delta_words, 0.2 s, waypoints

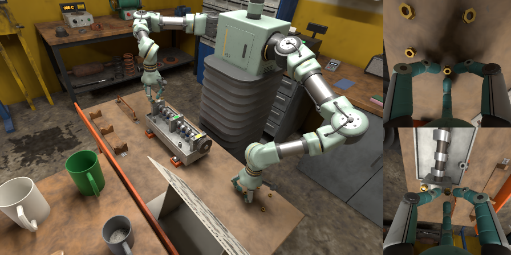R -167 584 904, 0 100 0, -94 0 -33, 27, tips 0 -22 147, 18 11 147, -19 10 147. L 264 773 490, 1 100 0, -5 0 -100, 28, tips 0 22 132, 19 -11 132, -19 -11 132. Base. Camera 780, 3 65 76, 100 -5 0

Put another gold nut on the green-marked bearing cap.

R right 0 open 1t500500500i500500500m500500500 L down 10 ccw 1 open 1i500500500m500500500 B500500500
